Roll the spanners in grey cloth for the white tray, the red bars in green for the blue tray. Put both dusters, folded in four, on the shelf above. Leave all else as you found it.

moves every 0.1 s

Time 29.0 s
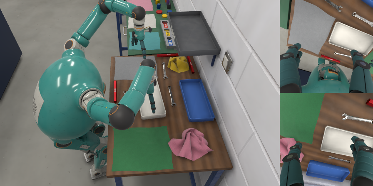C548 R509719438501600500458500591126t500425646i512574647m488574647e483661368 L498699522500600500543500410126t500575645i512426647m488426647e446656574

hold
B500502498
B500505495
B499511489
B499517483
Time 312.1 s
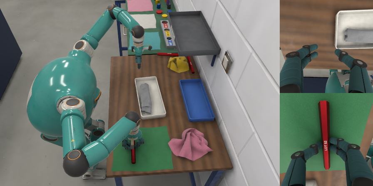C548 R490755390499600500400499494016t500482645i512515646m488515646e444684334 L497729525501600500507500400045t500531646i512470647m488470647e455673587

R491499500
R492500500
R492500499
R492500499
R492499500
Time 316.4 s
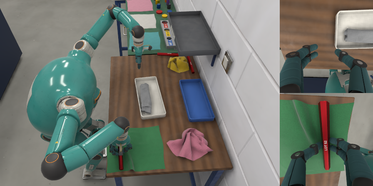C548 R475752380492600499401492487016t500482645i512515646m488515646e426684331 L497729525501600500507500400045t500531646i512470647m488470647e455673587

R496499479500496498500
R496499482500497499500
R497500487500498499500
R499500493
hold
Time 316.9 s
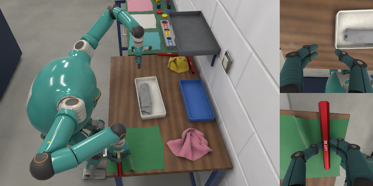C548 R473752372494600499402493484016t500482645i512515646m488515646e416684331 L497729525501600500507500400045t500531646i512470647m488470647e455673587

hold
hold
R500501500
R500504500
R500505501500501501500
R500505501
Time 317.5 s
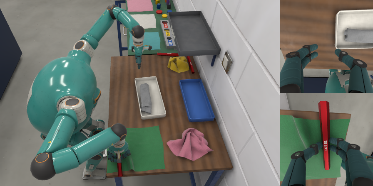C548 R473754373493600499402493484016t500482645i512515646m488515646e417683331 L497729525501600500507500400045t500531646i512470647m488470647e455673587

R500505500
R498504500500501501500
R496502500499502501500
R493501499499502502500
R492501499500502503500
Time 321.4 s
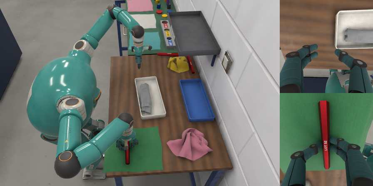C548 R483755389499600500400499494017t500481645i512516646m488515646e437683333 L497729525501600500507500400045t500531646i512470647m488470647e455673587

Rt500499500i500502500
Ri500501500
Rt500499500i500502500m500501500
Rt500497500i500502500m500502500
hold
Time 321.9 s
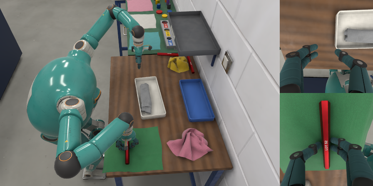C548 R483755389499600500400499494023t500478645i512519646m488518647e437683333 L497729525501600500507500400045t500531646i512470647m488470647e455673587

Rt500499500i500502500m500502500
R500500500499500500500i500502500m500503500
Rt500498500i500504500m500505500
R500499500500500500500i500504500
Rt500497500
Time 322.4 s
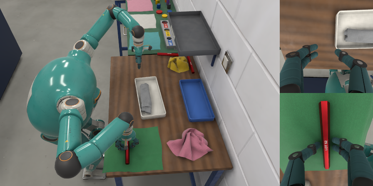C548 R483755389498600500400498494030t500476645i512523646m488523647e437683333 L497729525501600500507500400045t500531646i512470647m488470647e455673587

hold
hold
hold
R500495500t500499500i500502500m500502500
R500489500t500498500i500503500m500503500
R501486501
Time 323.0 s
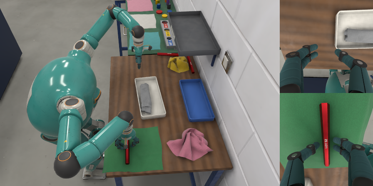C548 R483752389499600500400499494035t500473645i512526646m488526647e437683333 L497729525501600500507500400045t500531646i512470647m488470647e455673587

R501486503t500498500
R503487510
R506488517i500501500m500501500
R509488525
R511488532t500499500
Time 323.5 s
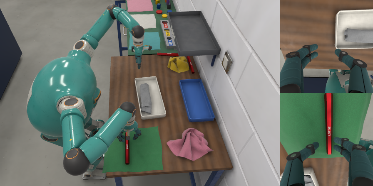C548 R486744398499600500400499494038t500472645i512527646m488527647e444682335 L497729525501600500507500400045t500531646i512470647m488470647e455673587

R513487537500500499500
R514486539i500501500m500501500e542491523
R514485539
R514485540t500499500
R513486540500500499500
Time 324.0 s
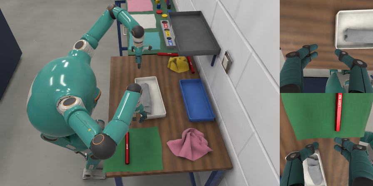C548 R493737417499600500400499494040t500471645i512528646m488528647e467679348 L497729525501600500507500400045t500531646i512470647m488470647e455673587

R513486538
R512487534e526492531
R511489530i500501500m500501500e520491528
R508492523
R505494517
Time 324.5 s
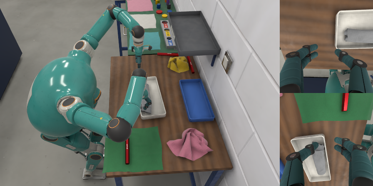C548 R499731436500600500400500494041t500470645i512529646m488529647e480675363 L497729525501600500507500400045t500531646i512470647m488470647e455673587

R503497509
hold
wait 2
R500500500
hold
B501503501
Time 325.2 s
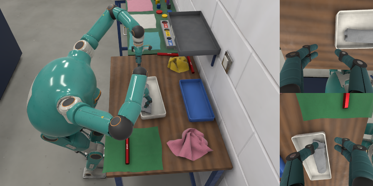C548 R500730437500600500400500494042t500470645i512529646m488529647e482674365 L497729525501600500507500400045t500531646i512470647m488470647e455673587

B502510502
B504518503
B505525505
B505529506
B506532507
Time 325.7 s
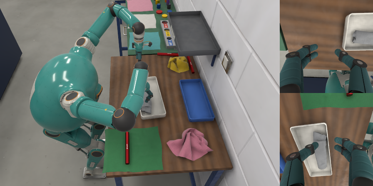C548 R502730449500600500400500493042t500470645i512529646m488529647e484674376 L497729537501600500508500400045t500531646i512470647m488470647e455673598

B506533507
B506533507
B506530506
B505526505
B504520504
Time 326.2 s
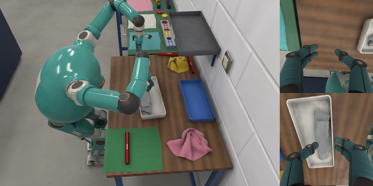C548 R504730469500600500400500490042t500470645i512529646m488529647e488674395 L497729556501600500510500401045t500531646i512470647m488470647e453673616

B503514503
hold
hold
B500500500
B500502500
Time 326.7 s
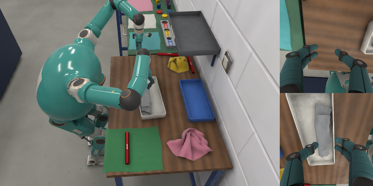C548 R504730473500600500401500490042t500470645i512529646m488529647e489674400 L497729560501600500511500401045t500531646i512470647m488470647e453673620

B501504501
B501505501
B501505501
B501505501
B501506501
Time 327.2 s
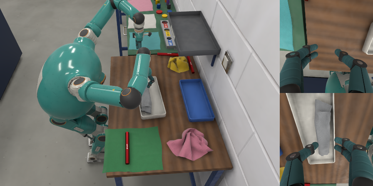C548 R505730476500600500401500489042t500470645i512529646m488529647e490674402 L497729563501600500511500401045t500531646i512470647m488470647e453673623

B501507501
B502508502
B502509502
B502509502
B502509502
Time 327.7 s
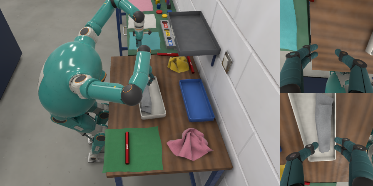C548 R505730481500600500401500489042t500470645i512529646m488529647e491674407 L497729568501600500512500401045t500531646i512470647m488470647e452673628

B502510502
B502510502
B502510502
B502510502
B502511502
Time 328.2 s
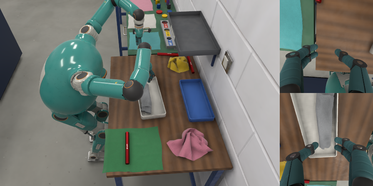C548 R506730487500600500401500488042t500470645i512529646m488529647e492674414 L497729574501600500513500401045t500531646i512470647m488470647e452673634

B502511502
B502511502
B502510502
B502510502
B502510502
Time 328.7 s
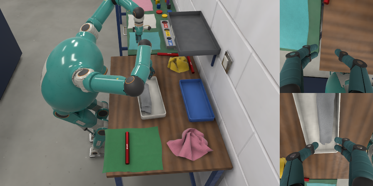C548 R506730493500600500401500487042t500470645i512529646m488529647e493674420 L497729580501600500513500401045t500531646i512470647m488470647e451673640

B502509502
B501509502
B501508502
B502508502
B502507501
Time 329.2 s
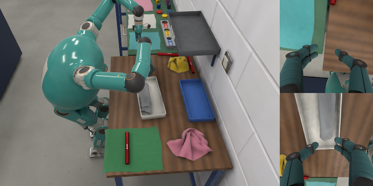C548 R506730499500600500401500486042t500470645i512529646m488529647e494674426 L497729586501600500514500401045t500531646i512470647m488470647e450673645

B501507501
B501506501
B501505501
B501504501
B501503501
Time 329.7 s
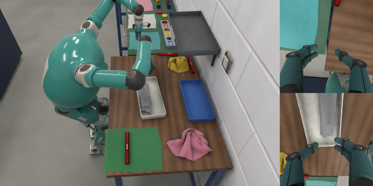C548 R507730503500600500401500486042t500470645i512529646m488529647e494674429 L497729590501600500514500401045t500531646i512470647m488470647e450673648

hold
B500501500
hold
hold
hold
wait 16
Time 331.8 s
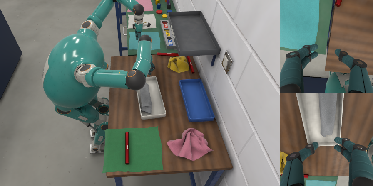C548 R507730504500600500401500486042t500470645i512529646m488529647e494674430 L497729590501600500515500401045t500531646i512470647m488470647e450673649

B500500502
B500498514
B501496532
B502495548
B502494556
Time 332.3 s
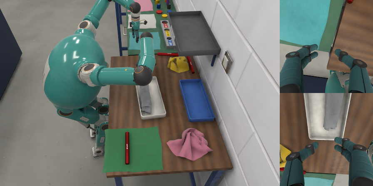C548 R509730513500600500403500476042t500470645i512529646m488529647e502674437 L490729599501600500525500403045t500531646i512470647m488470647e440673652

B501494555
B501494546
B501496530
hold
hold
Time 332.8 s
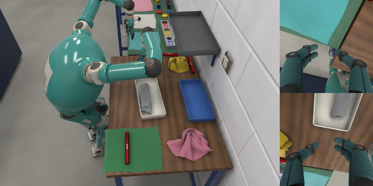C548 R510730525500600500407500464042t500470645i512529646m488529647e515674450 L481729607501600500536500407045t500531646i512470647m488470647e422673654

hold
hold
hold
hold
R504502500500501499500 L506502497500501499500
R508504500500502497500m500499500 L512504494500503498500
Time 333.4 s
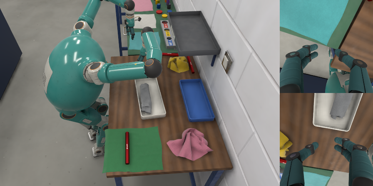C548 R511731524501600500406501465042t500470645i512529646m488529647e514674450 L482729606501600500536500407045t500531646i512470647m488470647e424673654

R513507501501503495500i500499500 L519506491501505497500
R516509501501503494500i500499500 L524507489501506496500
R519511501501504493500t500504499i500497499m500497499 L529509487501506495500
R522512502502505492500t500502500i500498500m500499500 L534510485501507495500t500499500i500501500m500501500
R524513502502505491500t500504500i500497500m500497500 L536511483501508494500
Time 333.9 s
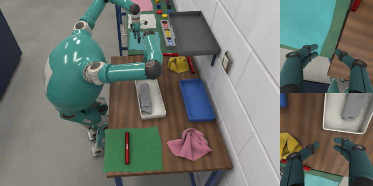C548 R520736525512599502405512472037t500472645i512527646m488527646e515677449 L496734600508600501525499403044t500531646i512470647m488470647e436674649

R524513501502505491500t500500501i500499501m500499501 L537511482501509494500e527502485
R524513501502505491500t500502500i500498500m500497500 L537512483501509494500
R524512501501505491500t500501500i500499500m500499500e502504502 L535511485501508494500
R522510502501505492500t500499500i500501500m500500499e502502503 L531510488501507495500
R520508502502504493500t500499500i500500501m500501500e501502502 L527508491501506495500
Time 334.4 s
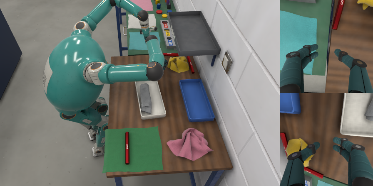C548 R534742526528596502406528481034t500474645i512525646m488525647e516679450 L515740592518598501510500400043t500531646i512470647m488470647e450677641

R520507501502503494500i500500501 L523508493501505496500
R520507500501502495500i500499500 L520508495501503498500t500499500i500501500m500501500
R521506500501502495500t500504500i500497499m500497500 L519505496501502498500
R522507500501502495500t500499500i500498499m500499500 L519506497501503498500
R522506501502502495500t500503499i500497499m500497499 L519507498501503498500
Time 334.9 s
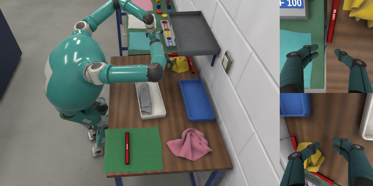C548 R545746526537593502408537487032t500475645i512524646m488524647e517682450 L527743589523597502503501400042t500530646i512471647m488471647e457680636

R523505501502502495500t500500501i500499500m500499500 L519508498501503498500
R522505500501502495500t500501500i500500501 L519507498500503498500
R522505501501502495500t500499500i500501500m500501500 L519506498500502498500
R522505501502503495500t500501500m500500501 L519507498501502498500
R522506500502502495500t500501500i500499500m500500501 L518507498501503498500
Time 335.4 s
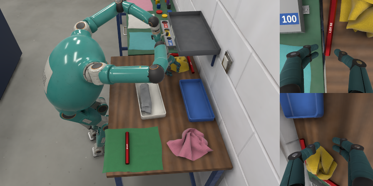C548 R558749526545589503411546492032t500475645i512524646m488524646e518685451 L537747588526597502498503400041t500530646i512471647m488471647e462684631

R519505500501502496500t500504499i500497499m500497499 L516506498
R514503500501501497500t500500501i500501500m500499499e501500504 L513504498501502499500
R508502501501501498500t500500501i500500501 L507502499
Rt500499501i500501501 L502501500500500499500
hold
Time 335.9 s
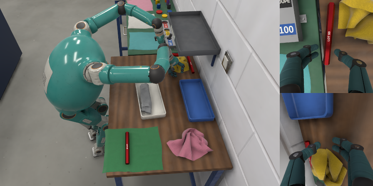C548 R564750526550587503413550494030t500476646i512523647m488523646e519686452 L543749587527596502495504400041t500530646i512471647m488471647e465686628

hold
hold
Re501508497
Re503517497
R500500500e504521496
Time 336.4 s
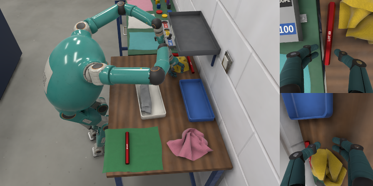C548 R564750526550587503413550494030t500476646i512523647m488523646e520690451 L543750587527596502495503400041t500530646i512471647m488471647e465687628

Re503521498 Le500499500
Re503524499
Re502521499
R500501501500499500500e502522501
R500499501e501516500
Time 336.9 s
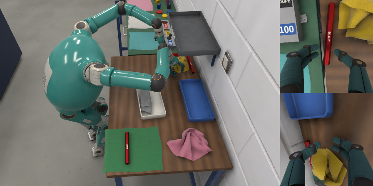C548 R564750526550587504413550494030t500476646i512523647m488523646e521701451 L543749587528596502495503400041t500530646i512471647m488471647e465686628

hold
R500499500500500499500
hold
hold
R506501500500500501500 L501501499t500499500i500501500m500501500
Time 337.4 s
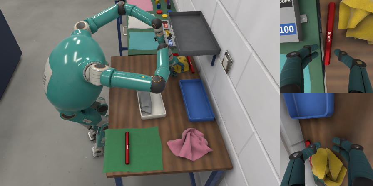C548 R564750526550586504414550494030t500476646i512523647m488523646e521703451 L543749587528596502495503400041t500530646i512471647m488471647e465686628

R511501501500500502500 L502501499500501501500
R514502502500500502500 L502502499
R516502502500500502500 L502502500t500499500i500501500m500501500
R517502501500500502500 L503503500500500501500
R517501501500500502500i500499500 L503503499
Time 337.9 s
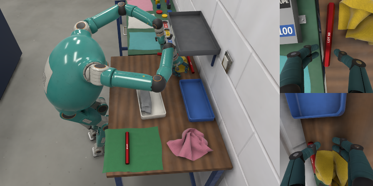C548 R572751526547588503412547494030t500476646i512523647m488523646e522704453 L544750587526596502494503400039t500529646i512472647m488472647e466687627

R517501501500500502500 L503503499500501501500
R517501501500500502500 L503502499500501501500
R517502501500500502500 L502502499
R516502501499500502500 L502502499500500501500
R514501501499500503500 L502503500
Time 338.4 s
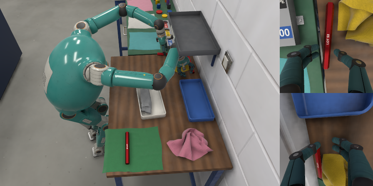C548 R581752527542591503410543494029t500476646i512523647m488523646e523705458 L545752586524597502494503400039t500528646i512473647m488472647e468688625

R512501501500500504500 L502503500500500501500t500499500i500501500m500501500
R511501501500500504500 L502504500
R511501500500500503500 L502504499500501502500
R511501500500500503500 L502504500
R511501500499500504500 L502504500500500501500i500501500m500501500
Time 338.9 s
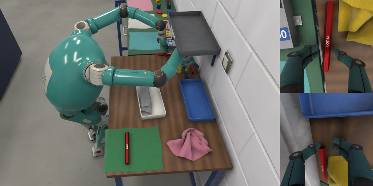C548 R587753527536593503407536494029t500476646i512523647m488523646e524705464 L546754586522598501493503400037t500527646i512473647m488473647e469690623

R510501501499500504500 L502504500500500501500
R509500501500500504500 L501504500
R506500500
hold
hold
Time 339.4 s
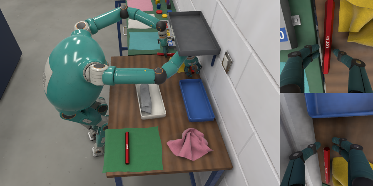C548 R590753527530595502405531493029t500476646i512522647m488523646e524705469 L547755586521598501493503400036t500527646i512474647m488474647e470691622

hold
R501501504500501502500t500503499i500498499
R501501508499501504500t500506498i500495499m500497500
R500501510499501504500t500503499i500498499m500499500
R500500510t500506498i500496499m500496499
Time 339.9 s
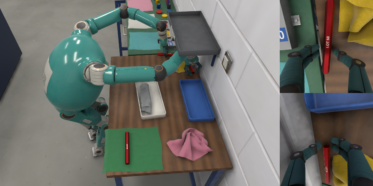C548 R590754530526596501404526494023t500480645i512520646m488521646e524705474 L547755586521598501493503400036t500527646i512474647m488474647e470691622

R500500510500500501500t500498501i500501501m500499501
R500500511t500498501i500501501
R500500511500500501500
R500500511
R499500511
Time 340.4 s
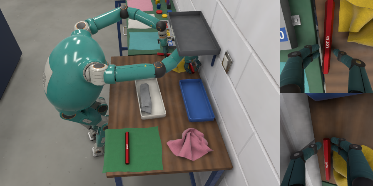C548 R590754535524597501403524494024t500479645i512520647m488521647e524704481 L547755586521598501493503400036t500527646i512474647m488474647e470691622

R499500510500500500500
R500500506
R500500502
hold
hold
Rt500504500i500495500m500495500 Lt500495500i500504500m500504500
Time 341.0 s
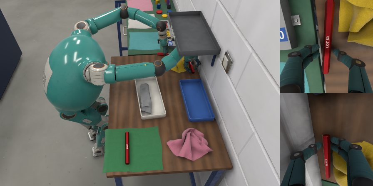C548 R590754538524597501403524494024t500479645i512520647m488520647e524704484 L547755586521598501493503400036t500527646i512474647m488474647e470691622

Rt500505500m500494500 Li500505500m500505500
Ri500494500m500494500 Lt500495500i500505500m500505500
Rt500505500i500494500m500494500 Lt500495500i500505500m500505500
Rt500505500i500494499m500494499 Lt500495500i500505500m500505500
Rt500501499i500499499m500498499 Lt500495500i500505500m500505500
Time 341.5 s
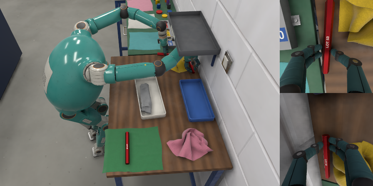C548 R590754538524597501403524494013t500484646i512513647m488513647e524704484 L547755586521598501493503400021t500520646i512482647m488481647e470691622

Rt500506497i500496498m500495498 Lt500500499i500505500m500505500
Rm500496498 Lt500501500i500505500m500501500
Rt500507498i500495499m500495499 Li500505500
Li500505500
Lt500490496i500506497m500508497
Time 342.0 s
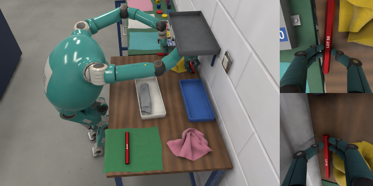C548 R590754538524597501403524494011t500485645i512513647m488513647e524704484 L547755586521598501493503400019t500521646i512486647m488483647e470691622

Rm500495498 Lt500480492i500512494m500515494
Lt500474487i500518491m500520492
Lt500476488
Lt500477489i500518492
Lm500520492
hold
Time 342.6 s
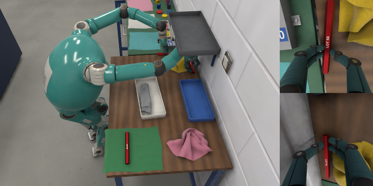C548 R590754538524597501403524494010t500485645i512513647m488512647e524704484 L547755586521598501493503400013t500516644i512488646m488485646e470691622

hold
R499501500
R497501500
R495501500
R495502499m500498499
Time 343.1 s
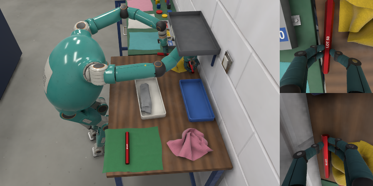C548 R588753538525597501403525494009t500485645i512511647m488511646e524704483 L547755586521598501493503400013t500516644i512488646m488485646e470691622

R495502499
R495502500
R496503500m500499500
hold
hold
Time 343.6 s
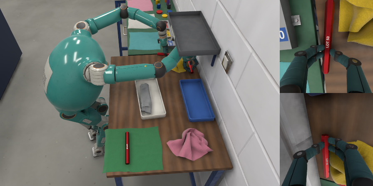C548 R587753538525597502403525494007t500487644i512511646m488511646e524704481 L547755586521598501493503400013t500516644i512488646m488485646e470691622

Rm500498500
Rt500502499 Lt500484493i500513494m500516493
Rt500501500i500499500m500499500 Lt500494498i500505498m500505498
Rt500499500i500501500m500501500 Lt500501500i500499500m500499500
Rt500498500i500502500m500503500 Lt500501500i500499500m500499500
Rt500497500i500503500 L501501500t500501500i500499500
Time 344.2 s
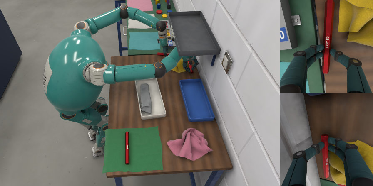C548 R587753538525597502403525494009t500486644i512512647m488512647e524705481 L547755586521598501493503400016t500518644i512486646m488483647e470691622

Ri500502500
Rt500496501i500504500m500504500 Lt500502500i500498500m500498500
Rt500496501 Lt500502500
R501502500500500501500t500495501i500505500m500505500 L501501500500500501500t500502500
R502502500500500505500t500496501i500504500m500504500 L501501500500500502500
